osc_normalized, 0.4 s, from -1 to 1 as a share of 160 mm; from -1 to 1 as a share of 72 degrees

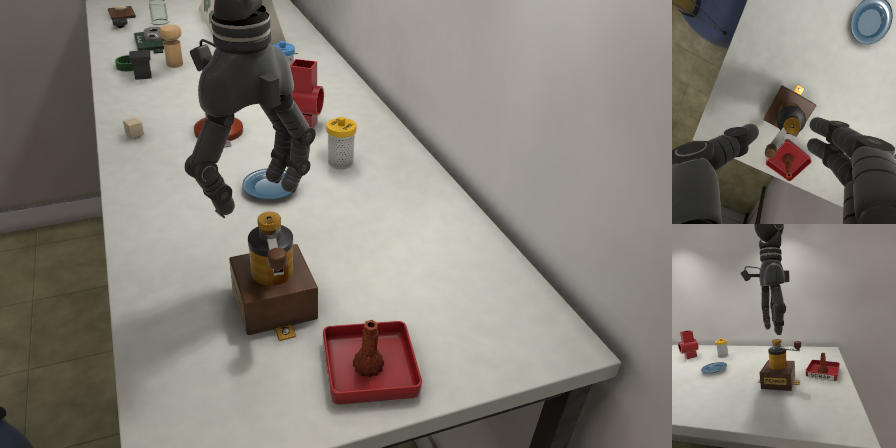R 664 -480 203, 1 0 -100, 97 22 1, 65, tips 0 -45 176, 15 43 178, -15 43 178. Base. Camera 408 -1071 618, 43 68 -59, 85 -53 2

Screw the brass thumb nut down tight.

[-0.253, 0.053, 0.273, -0.001, 0.004, 0.000, -0.18, 0.000, -0.023, 0.000, 0.000, 0.020, 0.000, 0.000, 0.019, 0.000, 0.000, 0.000, 0.000]
